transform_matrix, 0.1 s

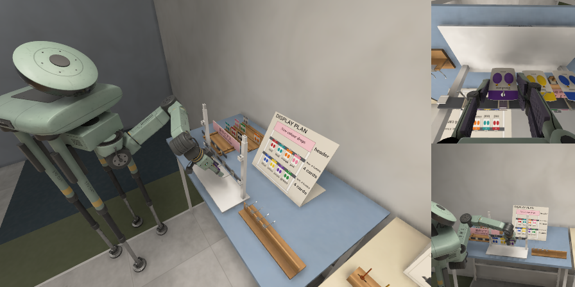R 713 93 121, 35 42 -84, -77 63 0, 51. Base. Camera 975 -492 747, -32 73 -60, 93 36 -7
matrix: -0.529 -0.773 0.349 0.713 -0.646 0.634 0.425 0.093 -0.550 -0.001 -0.835 0.121; gripper: 0.051
base: 0.000 0.000 0.000

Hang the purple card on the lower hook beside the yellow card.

matrix: -0.528 -0.774 0.350 0.717 -0.647 0.634 0.424 0.097 -0.550 -0.002 -0.835 0.120; gripper: 0.045
